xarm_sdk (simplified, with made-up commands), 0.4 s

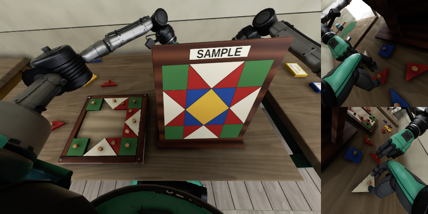R 603 -91 49, 0 -1 -100, -13 99 -1, 29, tips 15 25 124, 24 69 125, 6 69 125, -10 40 66, -21 39 60. L 574 49 53, -1 -1 -100, 19 98 -1, 28, tips 15 -25 124, 24 -69 125, 6 -69 125, -10 -41 66, -21 -40 59. Base. Head 14 45. Camera 168 20 402, 51 18 -84, 24 -97 -5
right.set_servo_cartesian([603.3, -90.7, 49.1, -179.6, 0.0, -172.6])
right.set_gripper_position(255)
right.move_thumb(15.2, 24.9, 124.3)
right.move_index(23.8, 68.7, 124.8)
right.move_middle(6.1, 68.9, 124.8)
right.move_ring(-10.1, 40.4, 66.1)
right.move_little(-21.2, 38.8, 59.6)
left.set_servo_cartesian([573.9, 49.4, 53.2, -179.5, -0.3, 169.1])
left.set_gripper_position(251)
left.move_thumb(14.8, -25.2, 124.3)
left.move_index(23.9, -68.5, 125.4)
left.move_middle(6.4, -68.5, 125.1)
left.move_ring(-10.2, -40.6, 65.8)
left.move_little(-21.3, -39.5, 58.9)
base.move(0.0, 0.0, 0.0)
head.move(14.5, 45.4)

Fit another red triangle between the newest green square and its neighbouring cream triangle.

right.set_servo_cartesian([603.0, -90.4, 49.3, -179.6, 0.0, -172.6])
right.set_gripper_position(259)
right.move_thumb(15.6, 24.4, 124.3)
right.move_index(23.9, 69.2, 124.8)
right.move_middle(6.1, 68.9, 124.7)
right.move_ring(-10.1, 40.4, 66.3)
right.move_little(-20.8, 38.8, 59.6)
left.set_servo_cartesian([575.8, 49.2, 51.1, -179.7, 0.2, 169.0])
left.set_gripper_position(255)
left.move_thumb(14.8, -25.0, 124.3)
left.move_index(23.9, -69.1, 125.4)
left.move_middle(6.1, -68.7, 125.2)
left.move_ring(-10.3, -39.8, 64.9)
left.move_little(-21.0, -39.5, 59.1)
base.move(0.0, 0.1, 0.0)
